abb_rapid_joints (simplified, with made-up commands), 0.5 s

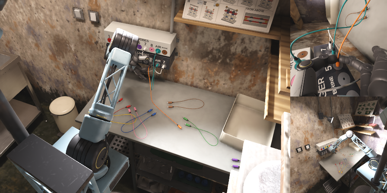R joints -8 54 32 91 -95 91 -33, 832 151 240, 49 -78 -38, -7 39 -92, 2, tips 0 -15 156, 30 106 170, 0 10 159, -30 106 170. Torso joints 594. Base. Camera -250 -486 1239, 59 37 -72, 52 -85 -2
MoveAbsJ [-8.5,54.1,32.4,90.8,-94.6,90.9,-32.5], v10, fine, tool0;
g_MoveTo 2.4;
Set_thumb [0.0,-15.2,156.5];
Set_index [30.3,105.9,170.2];
Set_middle [0.0,10.5,158.6];
Set_ring [-30.3,106.5,170.3];
Set_torso [594.4];
Set_base [0.0,0.0,0.0];

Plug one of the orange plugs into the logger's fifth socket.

MoveAbsJ [-8.5,54.1,32.4,90.5,-94.4,91.0,-32.7], v10, fine, tool0;
g_MoveTo 26.4;
Set_thumb [0.0,-26.4,158.0];
Set_index [30.3,125.1,156.7];
Set_middle [0.0,23.2,160.4];
Set_ring [-30.3,124.5,156.9];
Set_base [-0.2,0.0,0.0];
